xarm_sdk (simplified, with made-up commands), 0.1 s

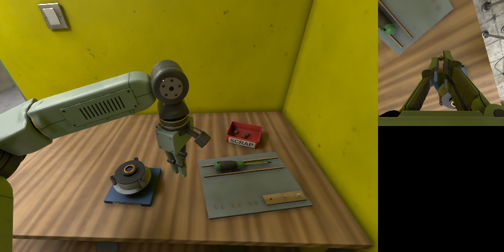R 660 -12 132, 0 -1 -100, -98 20 0, 7. Base. Camera 359 -165 511, 75 30 -58, 33 -94 -6
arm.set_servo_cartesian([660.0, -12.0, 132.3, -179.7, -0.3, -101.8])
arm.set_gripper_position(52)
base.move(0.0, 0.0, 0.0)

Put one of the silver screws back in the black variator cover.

arm.set_servo_cartesian([644.8, 51.2, 132.3, -179.9, 0.1, -96.8])
arm.set_gripper_position(2)
base.move(0.0, -0.1, 0.0)
